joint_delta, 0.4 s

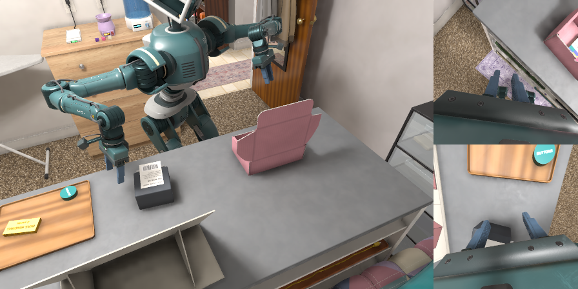R joints 86 116 -80 120 82 -98 104, 221 -560 119, -6 -22 -97, -98 20 1, 70. L joints 88 59 -71 138 80 -98 76, 373 199 161, 37 0 -93, 0 -100 0, 26. Torso joints 361. Base. Camera 895 -859 805, -47 59 -66, 80 60 -3

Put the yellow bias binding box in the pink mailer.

R500544482346478521439500 L500499500500499500501500 B500500500
